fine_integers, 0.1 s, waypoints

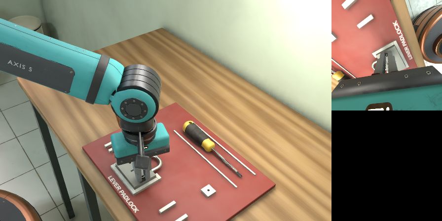R 435 -438 41, 0 0 -100, -90 45 0, 8. Camera 117 -820 641, 55 53 -64, 69 -72 0
43530,-43837,4099,16538,-26702,-44,783

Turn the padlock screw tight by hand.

43456,-43812,4162,4077,-31140,-70,43
